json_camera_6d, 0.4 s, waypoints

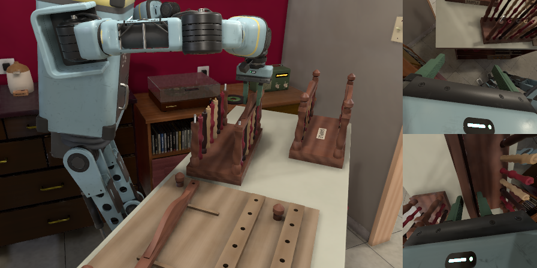R 171 -111 1132, -2 90 43, -95 -16 28, 32. L -35 -382 1509, 51 86 -2, -59 33 -74, 110. Base. Camera 585, 2 -91 -42
{"right": {"position": [0.171, -0.111, 1.132], "rotation": [-0.323, 0.398, -0.858, -0.946, -0.156, 0.284], "gripper": 0.032}, "left": {"position": [-0.035, -0.382, 1.509], "rotation": [0.627, -0.388, -0.675, -0.591, 0.328, -0.737], "gripper": 0.110}, "base": [0.000, 0.000, 0.000]}

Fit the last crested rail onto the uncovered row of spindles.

{"right": {"position": [0.168, -0.133, 1.113], "rotation": [-0.323, 0.398, -0.858, -0.946, -0.158, 0.283], "gripper": 0.032}, "left": {"position": [-0.034, -0.382, 1.509], "rotation": [0.628, -0.387, -0.675, -0.591, 0.328, -0.737], "gripper": 0.110}, "base": [0.000, 0.000, 0.000]}
